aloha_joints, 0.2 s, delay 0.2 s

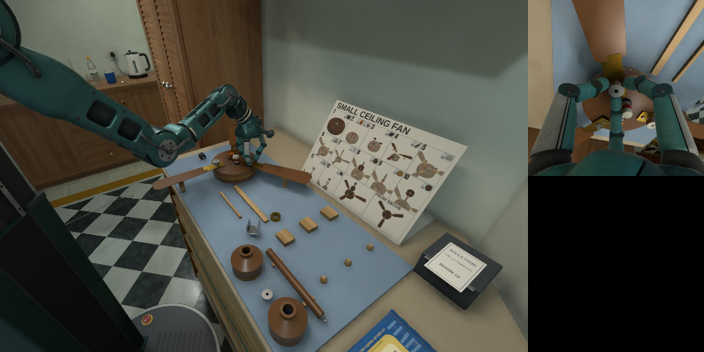R joints -54 32 75 -22 -73 -146, 425 402 94, 0 0 -100, -94 -34 0, 26, tips 0 -21 153, 19 11 153, -18 10 153. Torso joints 769. Base. Camera 441 -378 566, 3 81 -58, 100 -6 -2
[-0.936, 0.553, 1.315, -0.383, -1.281, -2.555, 0.17, 0.000, -0.021, 0.153, 0.019, 0.011, 0.153, -0.018, 0.010, 0.153, 0.769, 0.000, 0.000, 0.000]

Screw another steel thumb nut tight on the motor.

[-0.959, 0.580, 1.261, -0.493, -1.343, -2.355, 0.03, 0.000, -0.006, 0.146, 0.000, 0.001, 0.143, 0.001, 0.000, 0.142, 0.769, 0.000, 0.000, 0.000]
